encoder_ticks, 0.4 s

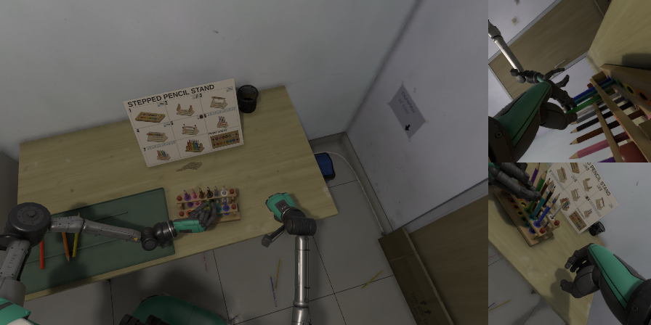R joints 48 36 -35 77 65 -66 -37, 607 -219 899, 10 -7 -99, 62 78 1, 24, tips 15 27 124, 21 66 125, 4 66 126, -13 67 122, -28 69 110. L joints 74 36 -117 97 -67 -41 57, 549 6 891, 99 -11 -10, 10 99 -3, 5, tips 16 -37 125, 24 -57 126, 7 -58 126, -10 -43 56, -22 -42 51. Torso joints 295. Base. Camera 271 -228 1937, 41 16 -90, 37 -93 1
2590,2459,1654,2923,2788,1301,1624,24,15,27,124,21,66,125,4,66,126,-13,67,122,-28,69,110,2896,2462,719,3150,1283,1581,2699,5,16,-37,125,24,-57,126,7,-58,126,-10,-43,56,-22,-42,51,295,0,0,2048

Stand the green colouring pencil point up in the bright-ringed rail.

2590,2459,1654,2923,2788,1301,1624,24,16,27,124,21,66,125,4,66,126,-12,66,122,-28,69,110,2856,2437,717,3094,1234,1566,2738,0,17,-48,122,23,-51,124,6,-53,124,-10,-43,56,-21,-41,52,295,0,0,2048
